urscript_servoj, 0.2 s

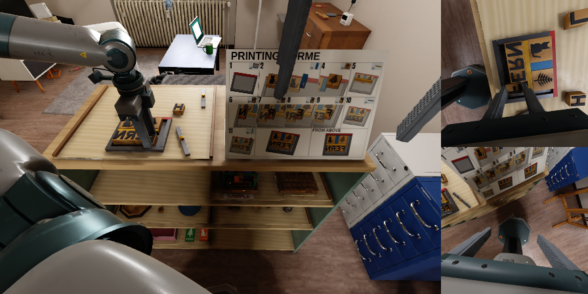R joints 127 11 -75 106 -49 98 -77, 359 42 333, 0 0 -100, 0 -100 0, 128. L joints 9 107 -15 133 -81 74 -19, 363 477 37, 0 0 -100, 84 55 0, 43. Torso joints 626. Base. Camera 120 47 471, 56 38 -73, 56 -83 0
servoj([2.2124, 0.1853, -1.3098, 1.8455, -0.8532, 1.7123, -1.3412]) # right
rq_move(0) # right
servoj([0.1537, 1.8689, -0.2605, 2.3191, -1.4168, 1.2951, -0.3280]) # left
rq_move(169) # left
set_torso([0.626])
set_base([0.000, 0.000, 0.0000])

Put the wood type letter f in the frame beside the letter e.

servoj([2.2124, 0.1848, -1.3101, 1.8447, -0.8535, 1.7125, -1.3417]) # right
servoj([0.1626, 1.8717, -0.2726, 2.3177, -1.4146, 1.2917, -0.3340]) # left
rq_move(149) # left
set_base([0.000, 0.000, -0.0003])
